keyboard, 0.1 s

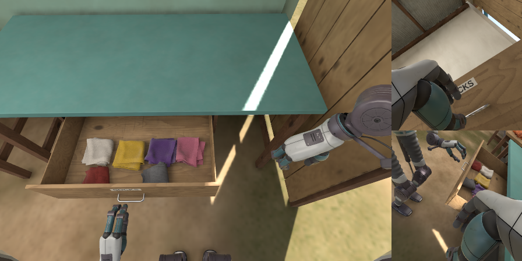R 306 554 204, 25 97 1, -97 25 1, 43, tips 21 26 153, 30 90 154, 6 90 154. L -263 758 85, 1 38 92, -1 92 -38, 32, tips 21 -32 153, 29 -84 155, 6 -84 154. Base. Head 0 60. Camera 1440, 0 87 50, 100 0 0

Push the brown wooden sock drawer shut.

R> x1 L> d1 f4 x1
